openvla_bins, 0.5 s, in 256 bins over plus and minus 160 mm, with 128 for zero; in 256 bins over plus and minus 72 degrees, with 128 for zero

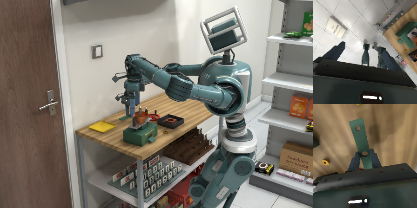R -175 71 2211, 0 93 36, -72 -25 65, 30. L -96 11 1522, 0 94 35, 12 -35 93, 110. Base. Camera 904, 0 -93 -35

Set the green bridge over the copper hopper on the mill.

150 84 40 128 120 126 1 128 128 128 128 128 128 255 128 128 128
